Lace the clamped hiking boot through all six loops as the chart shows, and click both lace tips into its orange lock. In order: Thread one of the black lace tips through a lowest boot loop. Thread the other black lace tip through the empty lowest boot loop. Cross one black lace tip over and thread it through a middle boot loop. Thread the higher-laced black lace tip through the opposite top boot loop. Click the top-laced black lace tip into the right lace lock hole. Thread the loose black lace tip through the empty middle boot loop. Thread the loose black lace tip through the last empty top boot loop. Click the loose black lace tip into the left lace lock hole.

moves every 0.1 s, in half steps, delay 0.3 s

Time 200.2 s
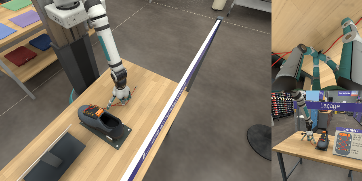C553 R480704385500600500578500438001t500493634i597468640m506508636r494505634l402468640e447554429

R494476501
R496486501
hold
R498498500
hold
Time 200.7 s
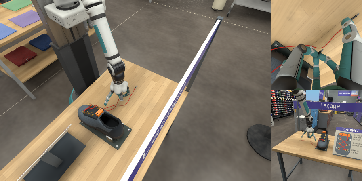C553 R478691384500600500578500438001t500493634i597468640m506508636r494505634l402468640e444544431

hold
hold
hold
hold
hold
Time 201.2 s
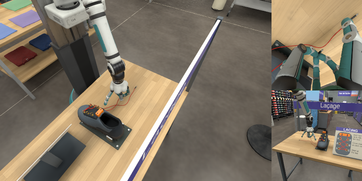C553 R478690384500600500578500438001t500493634i597468640m506508636r494505634l402468640e444544432

hold
hold
hold
hold
hold
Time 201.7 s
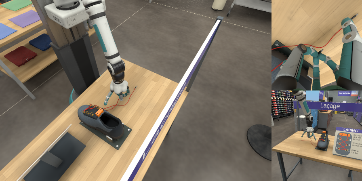C553 R478690384500600500578500438001t500493634i597468640m506508636r494505634l402468640e444544432

hold
hold
hold
hold
hold
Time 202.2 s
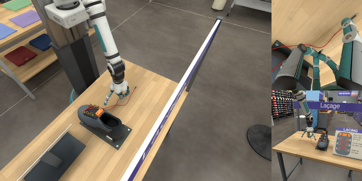C553 R478690384500600500578500438001t500493634i597468640m506508636r494505634l402468640e444544432

hold
hold
hold
hold
hold
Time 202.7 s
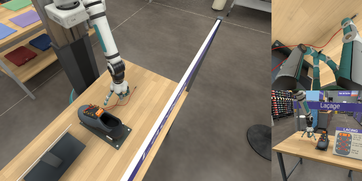C553 R478690384500600500578500438001t500493634i597468640m506508636r494505634l402468640e444544432

R495502503
R491508507500502500500
R482518513500506500500
R477526519500508500500
R472534522500508500500
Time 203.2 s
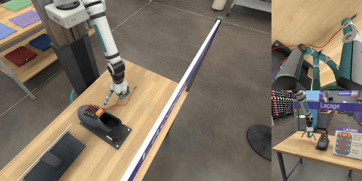C553 R478690384500600500578500438001t500493634i597468640m506508636r494505634l402468640e444544432

R470538524500508500500
R474536522500508500500
R483532520500506500500
R491528517500504500500
R500524514
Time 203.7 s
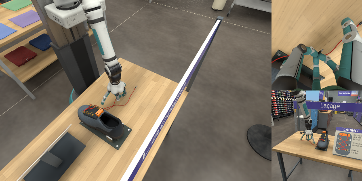C553 R472699389500600500574500433001t500493634i597468640m506508636r494505634l402468640e443547430

R504518511
R505514509
hold
hold
hold
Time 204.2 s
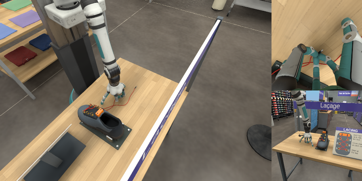C553 R470706393500600500572500430001t500493634i597468640m506508636r494505634l402468640e445552429

hold
R498504500t500504496i502500499m496495495r503498497l499500499
R498510502t500499497i507498496m499499496r501502498l493498495
R500510502t500494498i510497493m502503497r498506499l489496492
R501504504t500493499i511496492m502505498r497507500l489496492
R501502504500494500500t500493500i510497492m502504499l492497494
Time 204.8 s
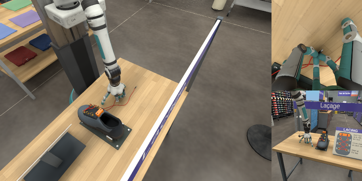C553 R471708393500600500572500430001t500493634i598468640m506508635r494505634l402468640e445553429

R501500504500488500500t500497500l494498495
R499498504500486498500t500499500
R499498504500488498500
R499498504500492500500
hold
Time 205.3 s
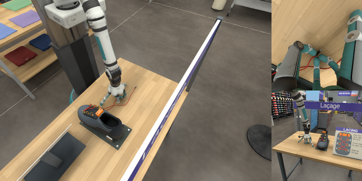C553 R471709394500600500575500434014t500485632i612464630m509512633r491512633l389464631e446554429

hold
hold
hold
hold
R498498500500498500500
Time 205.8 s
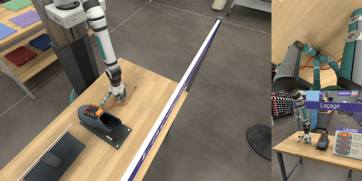C553 R472709395500600500579500438014t500485632i613464629m509512633r491512633l387463629e446554429

R498498500500496500500
R498498500500492500500
R498498500500488500500
R498498500500482500500
R498498500500480498500
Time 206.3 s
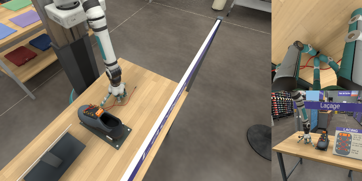C553 R472709395500600500579500439014t500485632i613464629m509512633r491512633l387463629e446554429

R498498500500482498500
R498498500500486500500
R500498500498490500500
R500498500498494500500
hold
